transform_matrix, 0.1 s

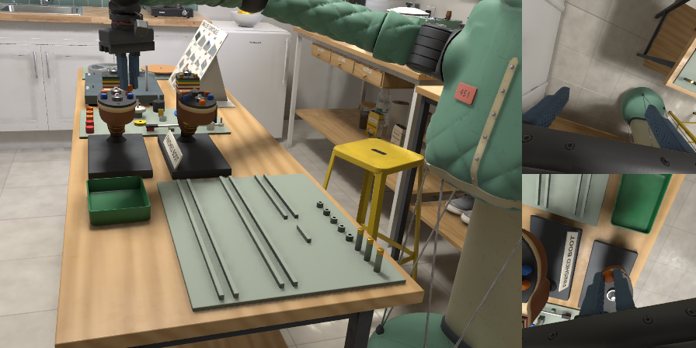R 885 -339 1034, -1 0 -100, 94 35 0, 15. L 564 563 1156, 0 0 -100, 0 -100 0, 110. Base. Camera 1142 788 1306, -44 -81 -39, -89 45 7
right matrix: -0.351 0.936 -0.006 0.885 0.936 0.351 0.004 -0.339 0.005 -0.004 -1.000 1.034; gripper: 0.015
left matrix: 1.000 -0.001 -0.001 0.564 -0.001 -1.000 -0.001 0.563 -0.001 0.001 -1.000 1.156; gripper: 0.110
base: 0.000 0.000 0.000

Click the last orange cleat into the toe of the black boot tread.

right matrix: -0.352 0.936 -0.001 0.902 0.936 0.352 -0.002 -0.358 -0.001 -0.002 -1.000 1.019; gripper: 0.008
left matrix: 1.000 -0.001 -0.002 0.564 -0.001 -1.000 0.000 0.563 -0.002 0.000 -1.000 1.156
